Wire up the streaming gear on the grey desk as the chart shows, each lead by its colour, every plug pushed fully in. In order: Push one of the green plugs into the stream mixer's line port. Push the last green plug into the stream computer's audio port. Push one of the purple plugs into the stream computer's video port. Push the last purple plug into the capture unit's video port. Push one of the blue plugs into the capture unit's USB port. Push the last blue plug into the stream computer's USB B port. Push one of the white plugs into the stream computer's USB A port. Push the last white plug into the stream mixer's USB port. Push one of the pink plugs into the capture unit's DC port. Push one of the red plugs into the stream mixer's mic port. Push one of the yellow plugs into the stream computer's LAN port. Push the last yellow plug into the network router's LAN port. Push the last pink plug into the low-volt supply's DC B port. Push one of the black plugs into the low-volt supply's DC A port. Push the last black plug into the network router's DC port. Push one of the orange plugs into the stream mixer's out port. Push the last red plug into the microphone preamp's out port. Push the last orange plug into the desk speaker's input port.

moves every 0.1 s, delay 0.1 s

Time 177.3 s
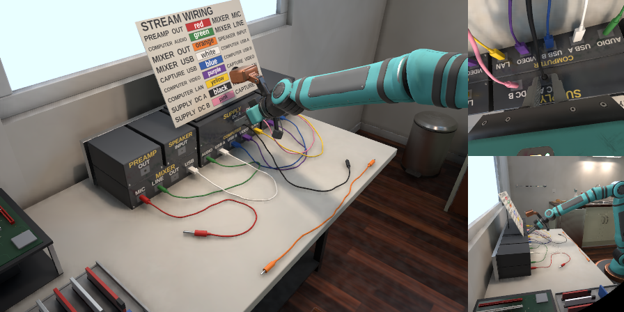C533 R504643516443562553433502426023

R503493497
R507482493
R516476489500503499500
R528477485498506498500
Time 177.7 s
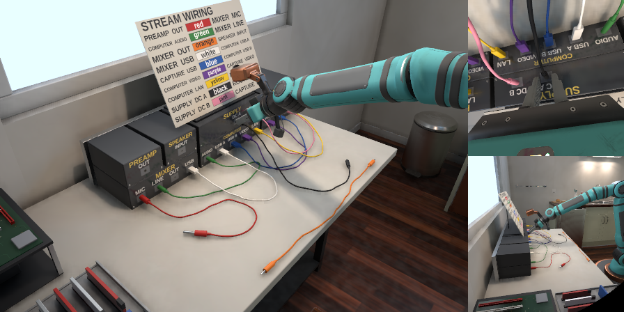C533 R506639515443562554432502426023

R539487482496511496503
R548497481494515495500
R555505479493518494500
R561510478492520494500
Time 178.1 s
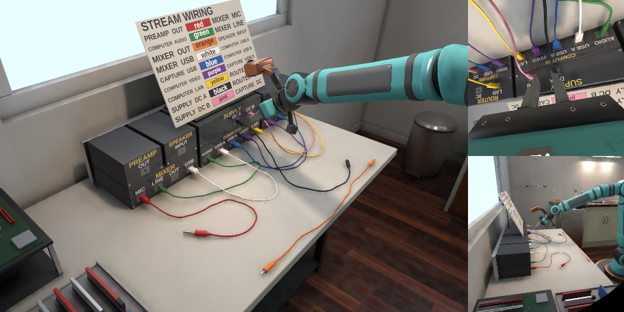C533 R521637509454568558422501437026

R567512476492522495500
R570513475493523496500
R571513474496524498500
R571512474498523499500
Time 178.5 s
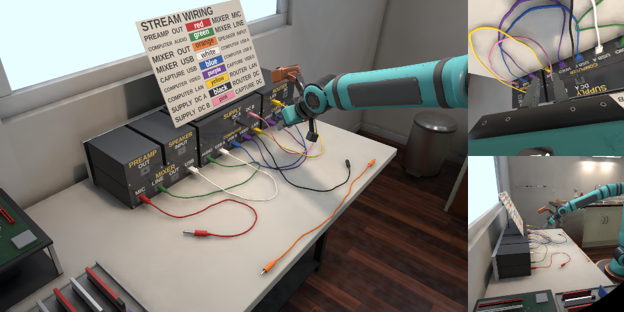C533 R544641501473574561409500459026

R570512473501523500500
R570512473504523500500
R570512473507523500500
R569512473508523500500
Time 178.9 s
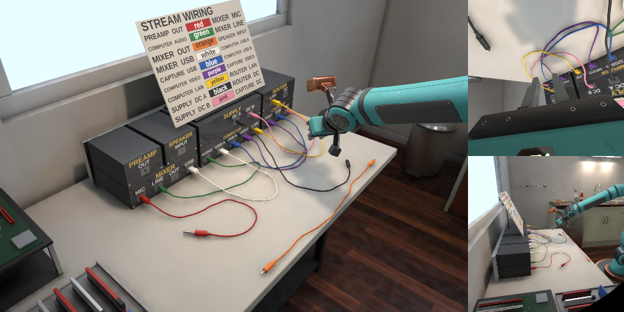C533 R567646492489572569401500484026

R564512477508521500500
R555512484508518500500
R541512493506513500500
R525511500504508499500
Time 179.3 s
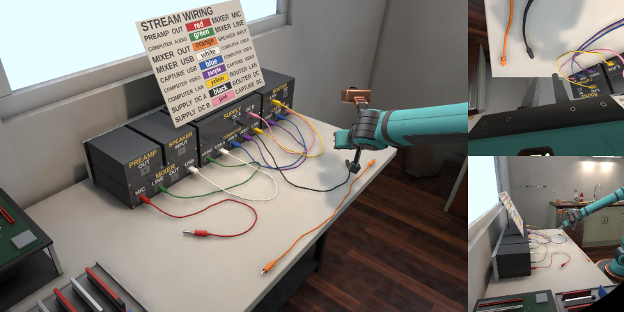C533 R586650487504565576400499506026

R513508504
R505505505
R502502503500501500500
hold
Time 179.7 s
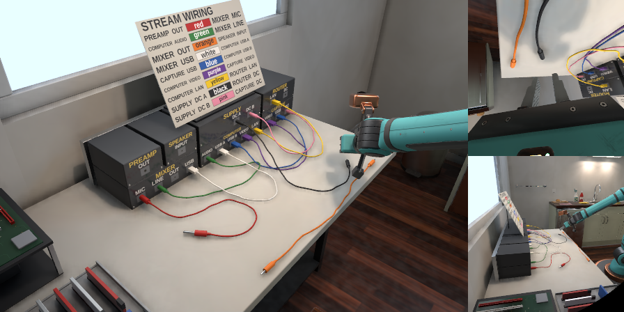C533 R589652488507564576400500509026

R501499500
hold
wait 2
R501510503
R502521507
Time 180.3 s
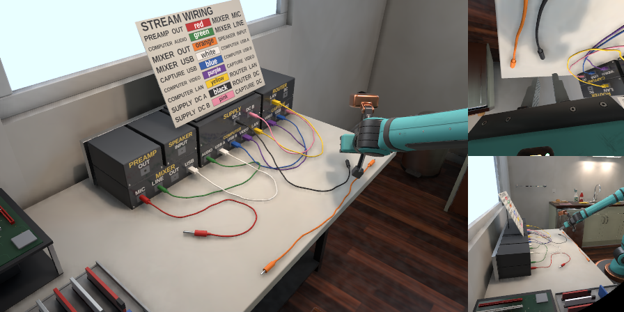C533 R590653489507564576400500509026

R502531508500501500500
R502532507
R501527504
R501519502
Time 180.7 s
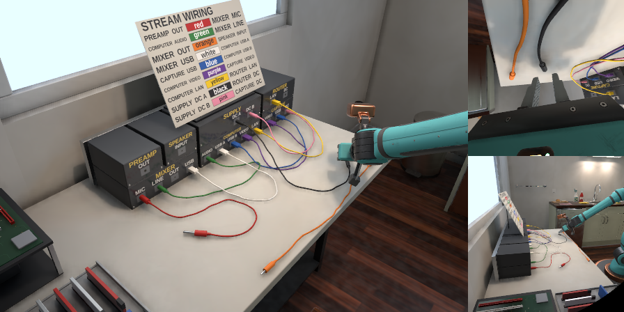C533 R590664492508564576401500510026

R500511500
R500506499
hold
hold
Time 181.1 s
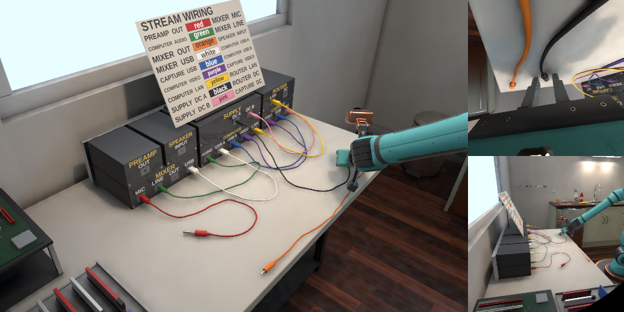C533 R590667492508564576401500510026

hold
R501499499500500500474
hold
hold
hold
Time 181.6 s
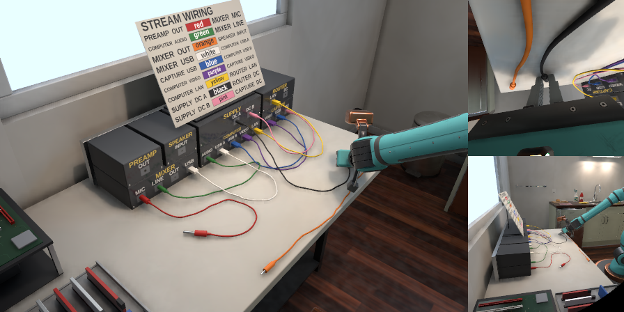C533 R590667492508564576401500510011

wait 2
R499487500500499500500
R499475502500497500500
R496465508499494500500
R493464516497491500500
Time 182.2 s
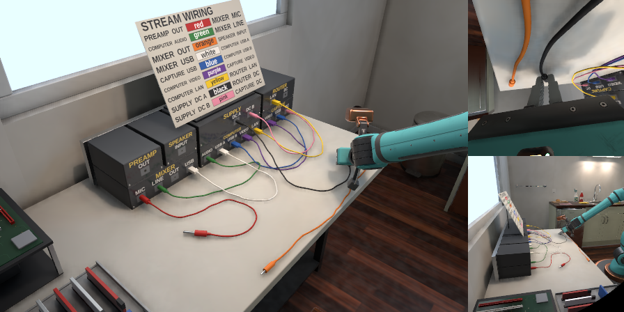C533 R590662492506564576400500508011

R490468524496489500500
R488472529495489501500
R487476531495489501500
R486477531495489500500
